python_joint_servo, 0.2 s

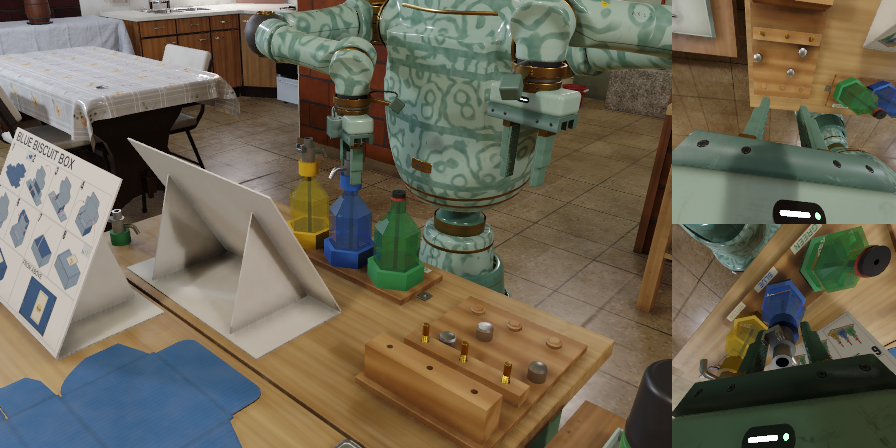R joints 96 8 -94 103 120 -104 -31, 386 33 197, 0 0 -100, 37 93 0, 45. L joints 142 81 -123 116 140 -118 73, 391 410 306, 1 -1 -100, 0 -100 1, 39. Torso joints 318. Base. Camera 1096 867 590, -57 -71 -42, -78 63 1
right.servo_j([1.683, 0.139, -1.646, 1.798, 2.093, -1.810, -0.536])
right.gripper.move(0.045)
left.servo_j([2.472, 1.407, -2.148, 2.018, 2.442, -2.052, 1.275])
left.gripper.move(0.039)
torso.move(0.318)
base.move(0.000, 0.000, 0.000)

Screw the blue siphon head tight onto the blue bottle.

right.servo_j([1.682, 0.137, -1.647, 1.793, 2.093, -1.810, -0.538])
right.gripper.move(0.069)
